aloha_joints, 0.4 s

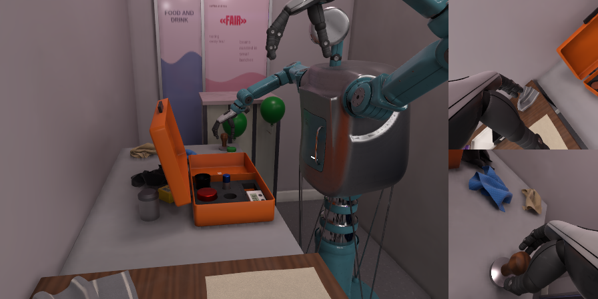R joints 84 104 -99 115 64 -32 29, 387 -513 873, 0 0 -100, 100 -9 0, 56, tips 15 11 125, 21 82 126, 4 82 125. L joints 24 120 26 94 118 -90 16, 372 428 1315, 0 0 -100, -100 0 0, 96, tips 15 12 123, 21 -106 124, 4 -106 125. Torso joints 276. Base. Camera 626 1099 1340, -14 -94 -31, -99 15 0
[0.426, 2.091, 0.452, 1.640, 2.054, -1.567, 0.280, 1.00, 0.015, 0.012, 0.123, 0.021, -0.106, 0.124, 0.004, -0.106, 0.125, 1.458, 1.824, -1.735, 2.000, 1.121, -0.562, 0.514, 0.59, 0.015, 0.011, 0.125, 0.021, 0.082, 0.126, 0.004, 0.082, 0.125, 0.276, 0.000, 0.000, 0.000]

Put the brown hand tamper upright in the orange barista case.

[0.426, 2.091, 0.452, 1.640, 2.054, -1.567, 0.280, 1.00, 0.015, 0.012, 0.123, 0.021, -0.106, 0.124, 0.004, -0.106, 0.125, 1.455, 1.819, -1.744, 1.996, 1.108, -0.552, 0.525, 0.59, 0.015, 0.011, 0.124, 0.021, 0.082, 0.125, 0.004, 0.082, 0.125, 0.276, 0.000, 0.000, 0.000]
